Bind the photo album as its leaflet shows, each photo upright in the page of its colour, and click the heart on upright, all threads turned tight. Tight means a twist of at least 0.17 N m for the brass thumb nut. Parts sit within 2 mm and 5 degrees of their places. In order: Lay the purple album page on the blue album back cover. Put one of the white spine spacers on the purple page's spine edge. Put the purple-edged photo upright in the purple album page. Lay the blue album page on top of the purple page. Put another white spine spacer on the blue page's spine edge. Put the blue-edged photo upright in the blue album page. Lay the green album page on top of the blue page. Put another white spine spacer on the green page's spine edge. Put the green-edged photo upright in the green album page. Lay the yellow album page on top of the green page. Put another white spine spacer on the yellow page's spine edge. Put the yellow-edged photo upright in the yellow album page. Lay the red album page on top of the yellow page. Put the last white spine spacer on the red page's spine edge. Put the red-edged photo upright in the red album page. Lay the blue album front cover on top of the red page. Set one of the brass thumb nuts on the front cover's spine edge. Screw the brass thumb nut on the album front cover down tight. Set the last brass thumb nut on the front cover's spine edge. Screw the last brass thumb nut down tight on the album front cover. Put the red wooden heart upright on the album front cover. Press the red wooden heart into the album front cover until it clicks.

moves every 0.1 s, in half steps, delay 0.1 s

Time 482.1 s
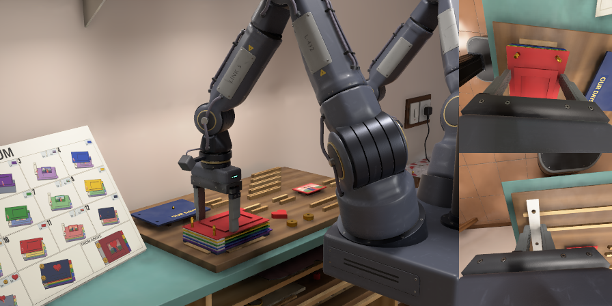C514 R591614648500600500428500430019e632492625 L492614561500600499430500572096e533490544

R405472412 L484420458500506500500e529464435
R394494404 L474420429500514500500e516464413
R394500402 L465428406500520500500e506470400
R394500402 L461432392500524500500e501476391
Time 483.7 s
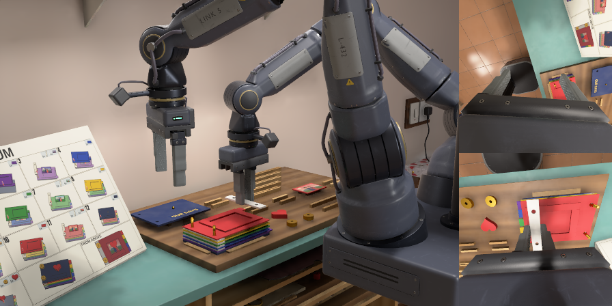C514 R505607572501600500429501430019e569509595 L473575514500600500460500592096e539482487

R433500437
R452498456
R468498470
R486498486
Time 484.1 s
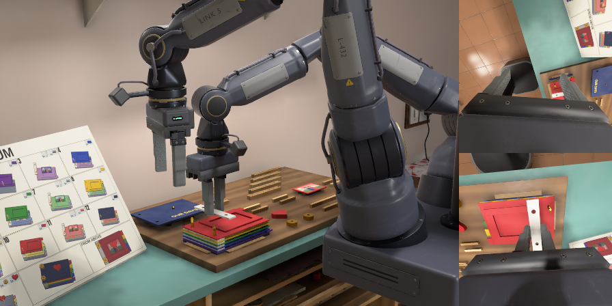C514 R490607559501600500429501430019e559521583 L473575514500600500460500592096e539482487

hold
R502498500
hold
hold
hold
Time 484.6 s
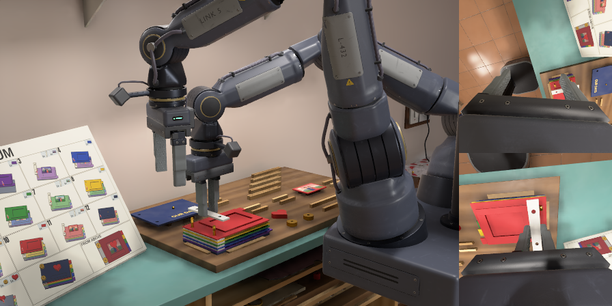C514 R488607557500600500429500430019e558523581 L473575514500600500460500592096e539482487

R504498501 L506498501
R505498503 L506496501
L506496501
hold
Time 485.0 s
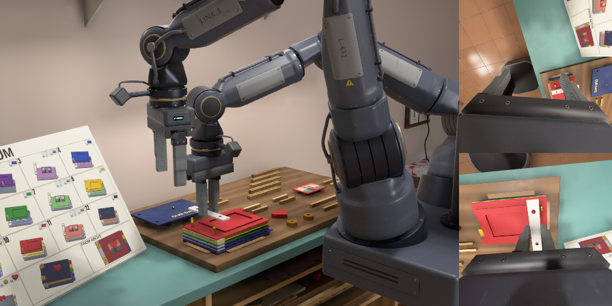C514 R488607557500600500429500430019e558522582 L474575514500600500460500592096e539482486

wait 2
R502500498
R499502496
R497504494
R495502495
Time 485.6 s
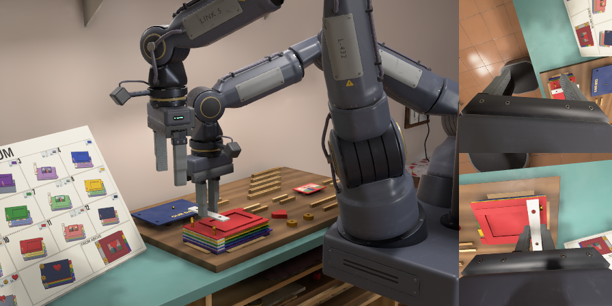C514 R488608557500600500429500430019e558523581 L474575514500600500460500592096e539482486

R495502495
R497504492
R497504492
R495504495
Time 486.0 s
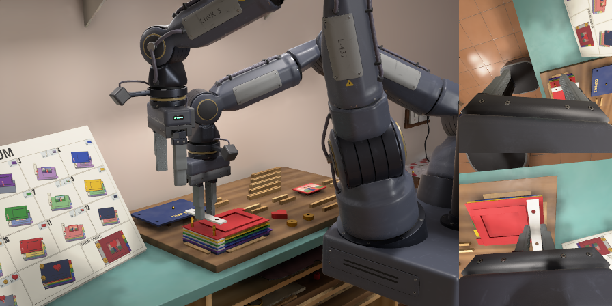C514 R486609556500600500429500430019e557525580 L474575514500600500460500592096e539482486

R497506496
R500508498
R502510500
R502510500
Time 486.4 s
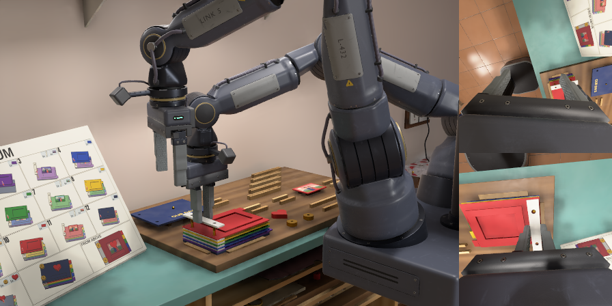C514 R485610555500600500429500430019e556527579 L474575514500600500460500592096e539482486

R504510499500502500500
R504510499
R502510500
R502510502
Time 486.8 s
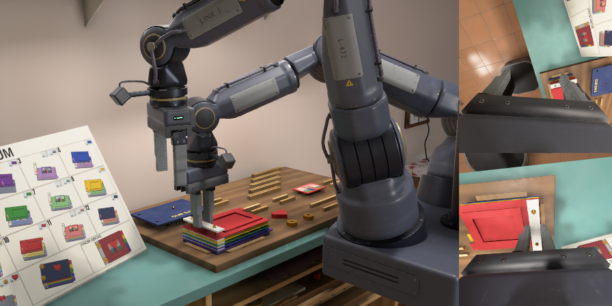C514 R485613555500600500428500430019e555528579 L474575514500600500460500592096e539482486

R502498500
hold
hold
hold
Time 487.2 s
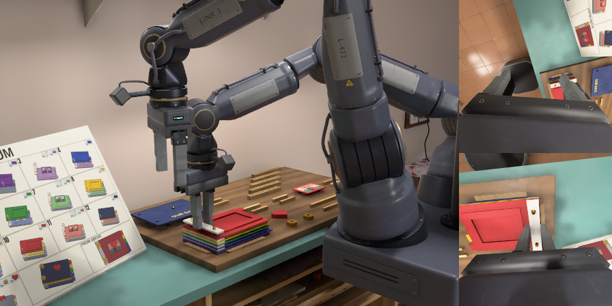C514 R485613555500600500428500430019e555528579 L474575514500600500460500592096e539482486

hold
hold
hold
R502496502
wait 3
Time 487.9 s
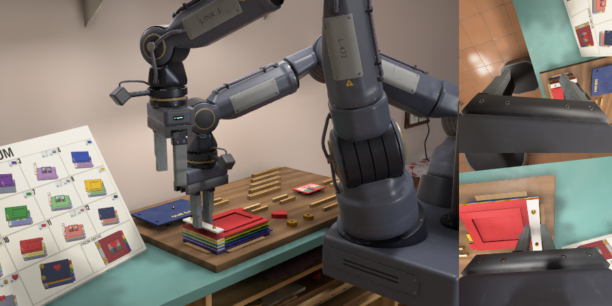C514 R485613555500600500428500430019e555528579 L474575514500600500460500592096e539482486

hold
R504502499
R504506499
R502510502
R502510502
R502510500
